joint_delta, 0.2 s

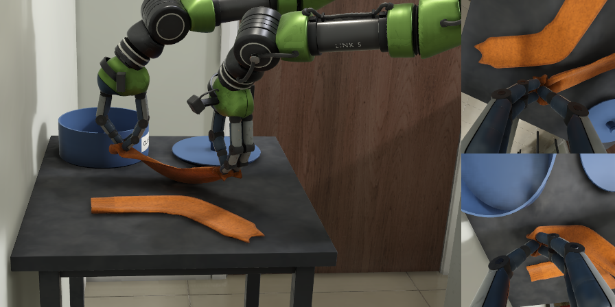R joints 5 9 73 -15 -43 -157, 574 -280 77, 0 0 -100, -94 34 0, 0, tips 0 -7 146, 12 6 147, -12 6 147. L joints -39 9 72 30 -52 129, 434 -118 77, 0 0 -100, 23 -97 0, 0, tips 0 7 146, 12 -6 147, -12 -5 147. Torso joints 813. Base. Camera 887 1009 523, -35 -87 -33, -93 36 4

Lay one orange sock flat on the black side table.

R494501497499501502500t500510496i500491496m500492496 L504496504499500501500t500490495i500507496m500508496 B500500500
